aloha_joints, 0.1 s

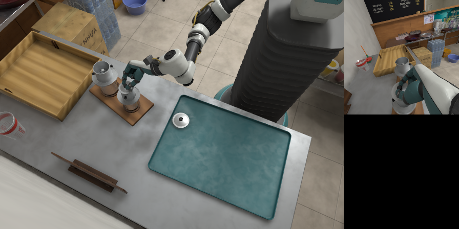R joints 13 42 84 -15 -89 141, 433 -661 181, 54 -49 -68, -67 -75 0, 3, tips 15 34 124, 16 59 125, 7 45 63, -10 42 56, -22 42 51. Torso joints 379. Base. Camera 902 -380 943, -44 -10 -89, -21 98 0
[0.232, 0.734, 1.466, -0.267, -1.551, 2.454, 0.03, 0.015, 0.034, 0.124, 0.016, 0.059, 0.125, 0.007, 0.045, 0.063, -0.010, 0.042, 0.056, -0.022, 0.042, 0.051, 0.379, 0.000, 0.000, 0.000]

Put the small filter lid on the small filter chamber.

[0.228, 0.731, 1.461, -0.271, -1.544, 2.459, 0.00, 0.016, 0.048, 0.119, 0.018, 0.046, 0.120, 0.007, 0.045, 0.063, -0.010, 0.043, 0.056, -0.022, 0.042, 0.051, 0.379, 0.000, 0.000, 0.000]
